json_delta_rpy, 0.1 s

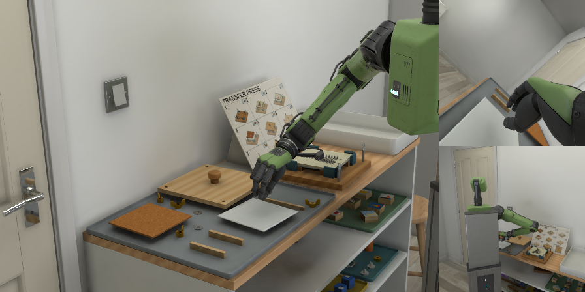R 368 -264 86, 49 15 -86, 66 59 47, 21, tips 15 29 125, 23 64 126, 7 65 125, -10 40 66. Base. Camera 941 1279 766, -27 -91 -31, -96 29 -2

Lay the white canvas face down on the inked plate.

{"arm": {"position": {"x": -6.0, "y": -2.1, "z": -2.3}, "rotation": {"roll": 2.0, "pitch": 0.3, "yaw": 2.1}}}
